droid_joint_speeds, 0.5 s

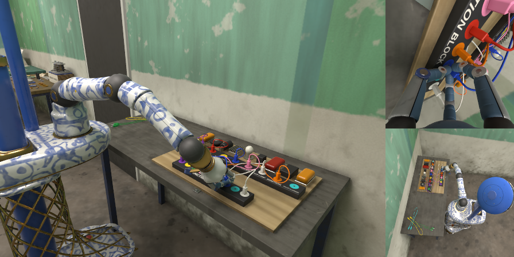R joints 78 73 -2 49 52 60 -107, 353 -612 54, 67 0 -74, 74 2 67, 3, tips 0 -5 143, 12 5 144, -10 5 144. Torso joints 577. Base. Camera -261 -1071 558, 65 66 -37, 72 -70 1

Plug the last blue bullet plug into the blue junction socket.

[-0.03, 0.02, -0.03, -0.04, -0.04, 0.02, 0.05, 0.82, 0.000, 0.009, -0.009, 0.011, -0.003, 0.013, -0.009, -0.005, 0.013, -0.001, 0.000, 0.000, 0.000]
